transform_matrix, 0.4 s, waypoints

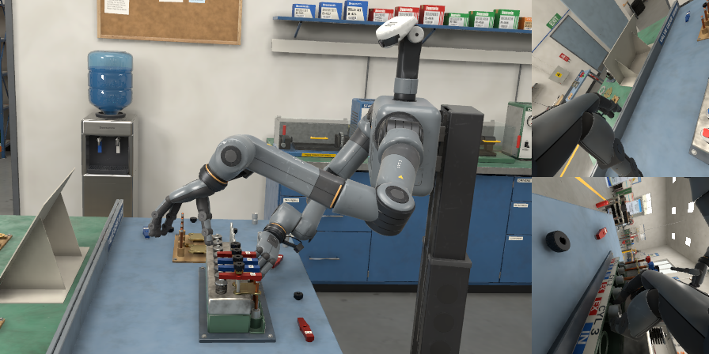R 434 242 57, 58 32 -75, -23 95 22, 9, tips 17 28 123, 25 61 125, 6 45 63, -14 42 56. L 541 540 269, 5 16 -99, -96 26 -1, 96, tips 17 13 122, 29 -106 123, 6 -107 125, -18 -107 121. Base. Camera 222 1826 719, 11 -97 -23, -99 -13 5
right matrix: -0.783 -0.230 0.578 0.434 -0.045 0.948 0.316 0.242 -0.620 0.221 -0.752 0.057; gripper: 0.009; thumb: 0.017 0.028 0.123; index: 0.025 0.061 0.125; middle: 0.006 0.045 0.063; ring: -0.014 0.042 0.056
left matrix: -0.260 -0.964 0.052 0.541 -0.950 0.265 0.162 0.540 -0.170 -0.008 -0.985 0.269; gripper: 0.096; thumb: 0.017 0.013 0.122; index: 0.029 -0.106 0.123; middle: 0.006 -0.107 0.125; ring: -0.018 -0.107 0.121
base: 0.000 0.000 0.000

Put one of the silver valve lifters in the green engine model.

right matrix: -0.783 -0.230 0.578 0.434 -0.046 0.948 0.316 0.242 -0.620 0.221 -0.753 0.058; gripper: 0.014; thumb: 0.017 0.023 0.123; index: 0.025 0.067 0.125; middle: 0.006 0.045 0.064; ring: -0.013 0.042 0.057
left matrix: -0.260 -0.964 0.052 0.542 -0.950 0.265 0.163 0.540 -0.170 -0.007 -0.985 0.269
